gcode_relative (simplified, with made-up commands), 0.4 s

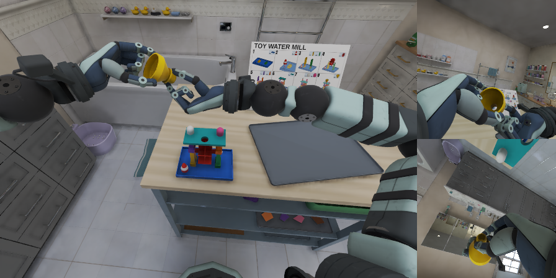R 476 -11 360, 52 68 51, -14 66 -74, 7, tips 13 25 105, 13 52 106, 6 38 53, -9 36 47. L 471 22 392, -6 -96 -28, -92 17 -36, 35, tips 12 -5 105, 13 -69 105, 5 -36 61, -9 -34 54. Base. Head -12 48. Camera 131 -16 547, 65 -14 -74, -21 -98 0

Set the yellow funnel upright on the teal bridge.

T1 G91 G1 X0.0 Y0.0 Z0.0 A0.0 B0.0 C0.0 S9.8
T1 M100 (thumb) -0.8 -13.4 3.0
T1 M100 (index) -1.6 14.7 4.1
T2 G91 G1 X0.0 Y0.0 Z0.0 A0.0 B0.0 C0.0 S19.7
T2 M100 (thumb) 0.8 -2.9 0.0
T2 M100 (middle) 0.0 -0.1 -4.2
T2 M100 (ring) 0.0 0.0 -2.4
